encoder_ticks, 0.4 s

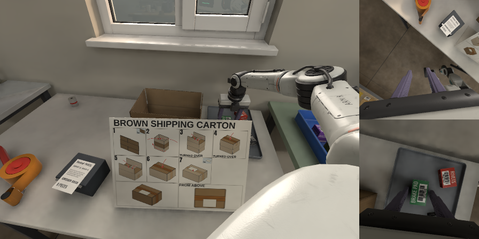R joints 79 63 -108 48 101 -58 -154, 498 -640 21, 13 -11 -98, -66 -75 0, 72. L joints 109 60 -81 110 109 -110 -124, 389 280 336, 0 0 -100, 2 -100 0, 49. Torso joints 380. Base. Head -38 40. Camera 137 -52 578, 60 -47 -65, -61 -79 0
2952,2762,820,2590,3196,1393,295,72,3290,2725,1131,3305,3289,794,640,49,380,0,0,2048,1618,2505

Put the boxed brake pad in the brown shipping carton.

2952,2762,820,2590,3196,1393,294,43,3290,2725,1131,3305,3289,794,640,49,380,0,0,2048,1619,2505
